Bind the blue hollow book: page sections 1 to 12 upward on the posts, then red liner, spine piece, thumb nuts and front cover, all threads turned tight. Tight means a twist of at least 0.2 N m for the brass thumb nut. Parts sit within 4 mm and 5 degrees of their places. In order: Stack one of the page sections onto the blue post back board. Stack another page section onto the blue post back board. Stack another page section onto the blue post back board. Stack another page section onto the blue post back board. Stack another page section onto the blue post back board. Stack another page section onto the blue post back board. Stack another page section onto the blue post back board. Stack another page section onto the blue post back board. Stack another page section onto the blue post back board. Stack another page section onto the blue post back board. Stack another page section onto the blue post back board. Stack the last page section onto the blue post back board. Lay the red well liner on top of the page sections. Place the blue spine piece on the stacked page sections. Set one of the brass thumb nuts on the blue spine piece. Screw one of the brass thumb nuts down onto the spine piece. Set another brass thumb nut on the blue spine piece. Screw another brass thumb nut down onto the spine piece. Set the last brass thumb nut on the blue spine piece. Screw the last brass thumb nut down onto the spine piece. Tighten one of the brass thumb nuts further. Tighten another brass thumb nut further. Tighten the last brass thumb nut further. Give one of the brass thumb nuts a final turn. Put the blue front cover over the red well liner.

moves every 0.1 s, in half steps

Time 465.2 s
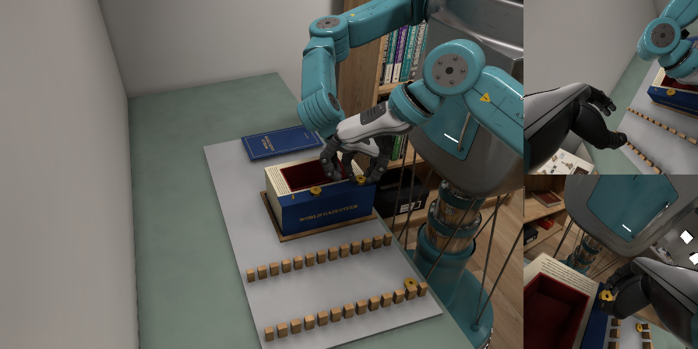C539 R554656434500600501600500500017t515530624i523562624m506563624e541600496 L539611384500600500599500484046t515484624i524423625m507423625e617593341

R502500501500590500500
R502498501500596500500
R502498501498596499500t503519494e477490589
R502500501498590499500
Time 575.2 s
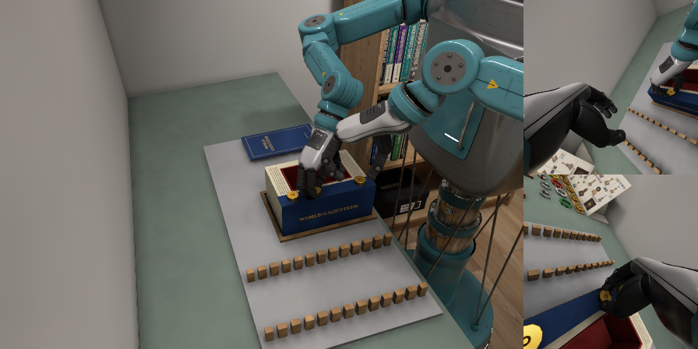C539 R527657426500600499430499428015t512530624i525560625m507561625e537606518 L539611384500600500599500484035t516478624i524428626m507428625e623574340

R501500498500506500500i496487495
Rt512531487
hold
R501502498502512501500t513532486i497486494
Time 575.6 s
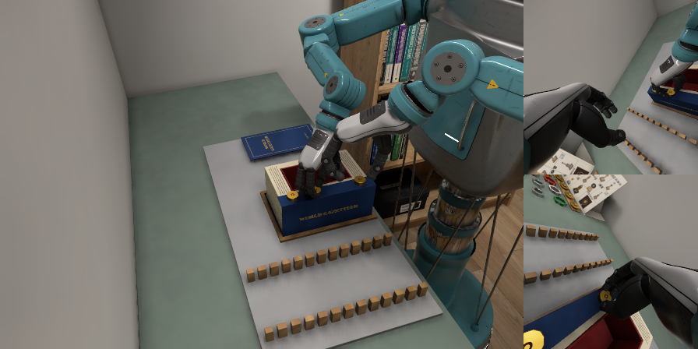C539 R527657426500600499429499430015t512530624i524560625m506561625e537607517 L539611384500600500599500484035t516478624i524428626m507428625e623574340

R501502498502544501500e506502466
R501502498500562500500t513533485i497485494
R501500498500544500500t513534484i496484494m499484492
hold
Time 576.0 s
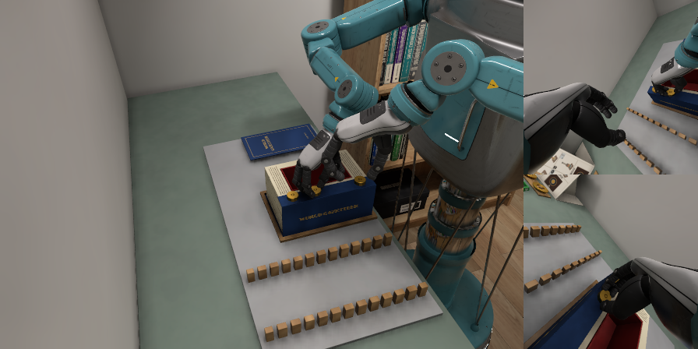C539 R527657426500600500411499454015t512531624i525561625m505560625e538608511 L539611384500600500599500484035t516478624i524428626m507428625e623574340

Rt514534484
Ri496483494m501488494
R499502496500512500500t514533485i496482493m502489494
R499502496500544500500
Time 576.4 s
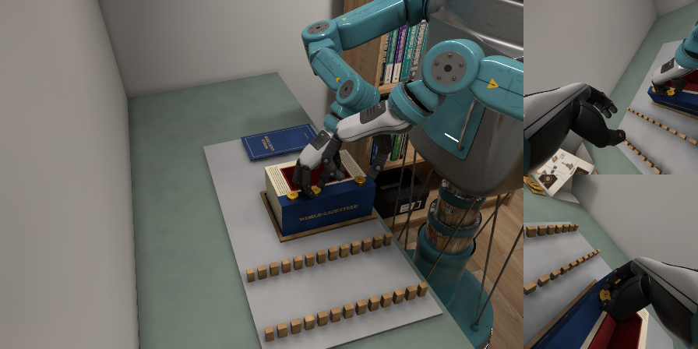C539 R527657427499600499409499458013t512531623i526561625m504558624e538608510 L539611384500600500599500484035t516478624i524428626m507428625e623574340

R501502496501562498500
R502502494501542498500t514531486i495484493
R502502494500516500500t514530487i495484494m500489494
R500502494500504500500
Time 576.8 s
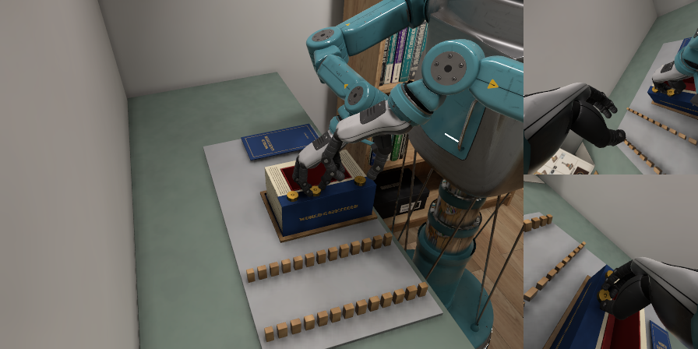C539 R527657427499600500401499485014t512531623i526561625m506558624e541610503 L539611384500600500599500484035t516478624i524428626m507428625e623574340

hold
Rt515530487
R500502494501510498500
R500502494501534498500e512498466
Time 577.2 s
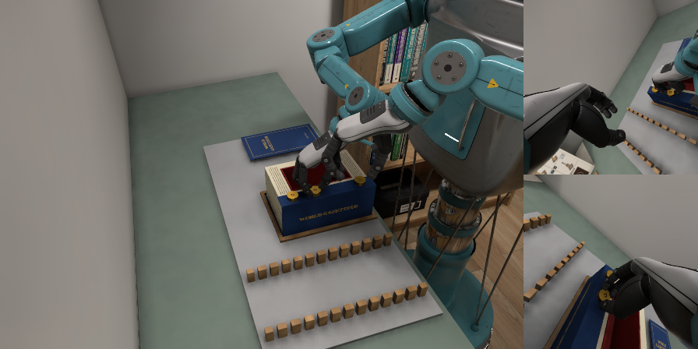C539 R527657427499600500401499487014t513531624i526561625m506558624e541610502 L539611384500600500599500484035t516478624i524428626m507428625e623574340

R500502494500548500500e516490455
R500502494500534500500
hold
Rt516531486i494483493
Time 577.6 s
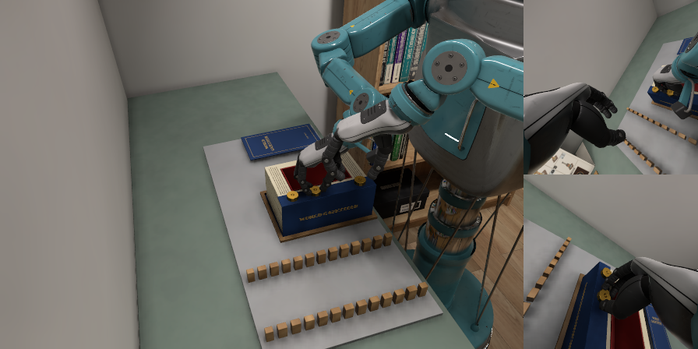C539 R528657427499600500400499509014t518531624i526561625m506559624e543609497 L539611384500600500599500484035t516478624i524428626m507428625e623574340

hold
R499502496500508500500t504533485i495481492m500486493e503494490
R499502496500532500500e509484471
R499502498498546499500t502533485e515480458
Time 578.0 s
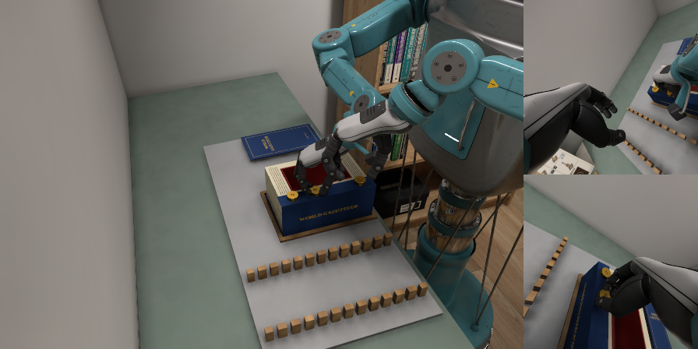C539 R528657426499600501402499519014t522531624i525561625m506559624e544607494 L539611384500600500599500484035t516478624i524428626m507428625e623574340

R499502498498532499500
Rt503533485
R499502498500504500500
hold
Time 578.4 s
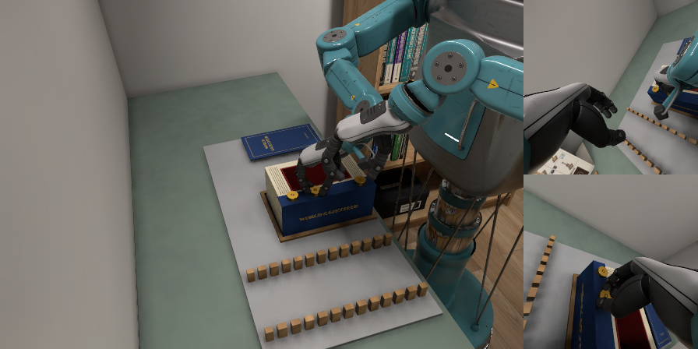C539 R528657426499600501405499532015t520531624i525561625m506560624e546606491 L539611384500600500599500484035t516478624i524428626m507428625e623574340

hold
Rt502522492i496487496m500490496
R496502499498496499500t500505499i499497499m500497499
R496502499498482499500t500499500i500501500m500501500
